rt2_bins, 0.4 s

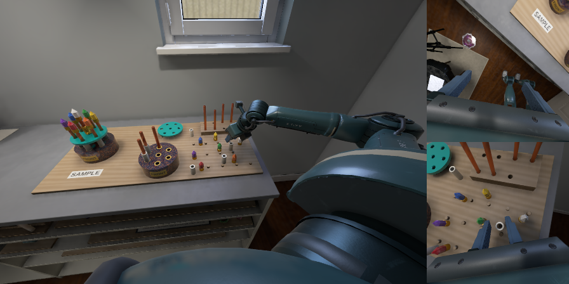R 494 -379 80, 53 1 -85, 2 -100 -1, 31. L 466 368 296, 0 0 -100, 0 -100 0, 110. Base. Head -32 40. Camera 101 -44 490, 65 -40 -65, -52 -85 0

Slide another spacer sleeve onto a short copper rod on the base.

0 128 128 116 128 128 128 182 128 128 128 128 128 128 0 128 128 128 128 128
